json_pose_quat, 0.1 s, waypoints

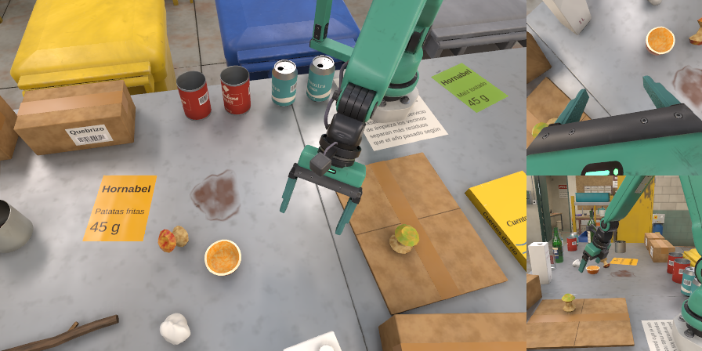R 482 47 114, 54 5 -84, 22 -97 8, 98. Camera 771 146 681, -45 -33 -83, -58 82 -1
{"arm": {"position": [0.482, 0.047, 0.114], "rotation": [0.008, 0.952, 0.120, 0.282], "gripper": 0.098}}

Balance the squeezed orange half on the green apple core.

{"arm": {"position": [0.540, -0.019, 0.103], "rotation": [0.020, 0.954, 0.085, 0.287]}}
